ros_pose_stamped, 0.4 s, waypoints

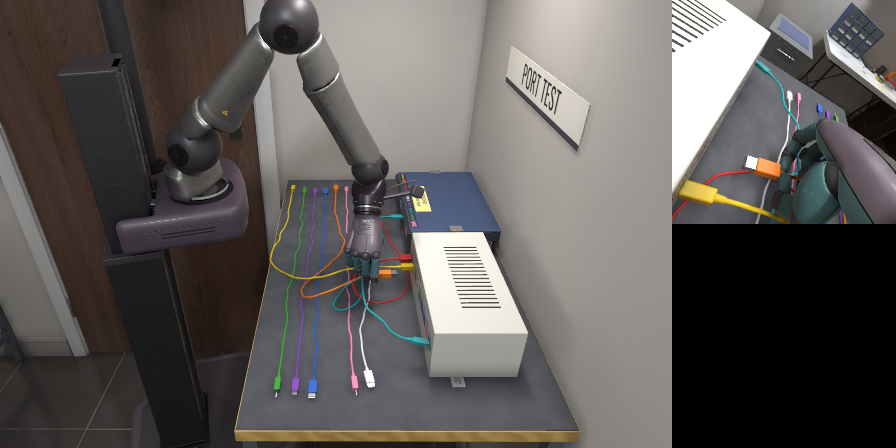R 388 -227 57, 3 -7 -100, -42 -90 5, 0, tips 17 37 105, 21 52 107, 7 45 62, -10 43 56, -22 42 51. Base. Camera 104 -1018 710, 21 82 -52, 97 -26 -1
pose: {position: {x: 0.3884, y: -0.2274, z: 0.0570}, orientation: {x: 0.976, y: -0.217, z: 0.020, w: 0.030}}
gripper: {position: 0.0000}
thumb: {thumb_x: 0.0170, thumb_y: 0.0372, thumb_z: 0.1054}
index: {index_x: 0.0207, index_y: 0.0515, index_z: 0.1072}
middle: {middle_x: 0.0067, middle_y: 0.0453, middle_z: 0.0625}
ring: {ring_x: -0.0098, ring_y: 0.0427, ring_z: 0.0558}
little: {little_x: -0.0220, little_y: 0.0419, little_z: 0.0508}
base: {forward: 0.0000, left: 0.0000, turn_left: 0.000}

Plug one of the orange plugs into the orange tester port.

pose: {position: {x: 0.4124, y: -0.2269, z: 0.0490}, orientation: {x: 0.980, y: -0.195, z: 0.024, w: 0.030}}
thumb: {thumb_x: 0.0185, thumb_y: 0.0463, thumb_z: 0.1006}
index: {index_x: 0.0208, index_y: 0.0419, index_z: 0.1010}
middle: {middle_x: 0.0067, middle_y: 0.0454, middle_z: 0.0624}
ring: {ring_x: -0.0099, ring_y: 0.0425, ring_z: 0.0561}
little: {little_x: -0.0215, little_y: 0.0416, little_z: 0.0510}
